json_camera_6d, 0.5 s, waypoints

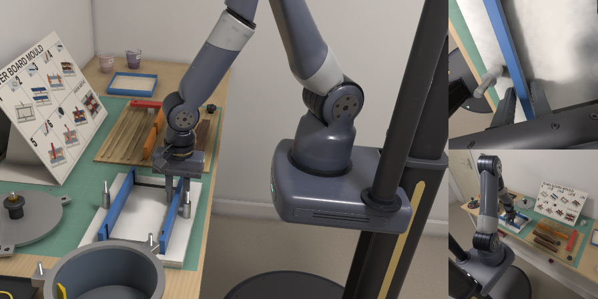R -110 112 1098, -8 86 50, -99 -12 4, 25. Base. Camera 1501, 8 -86 -50
{"arm": {"position": [-0.110, 0.112, 1.098], "rotation": [-0.097, 0.492, -0.865, -0.992, -0.119, 0.044], "gripper": 0.025}, "base": [0.000, 0.000, 0.000]}

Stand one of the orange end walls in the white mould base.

{"arm": {"position": [-0.107, 0.058, 1.073], "rotation": [-0.097, 0.492, -0.865, -0.992, -0.119, 0.044], "gripper": 0.025}, "base": [0.000, 0.000, 0.000]}
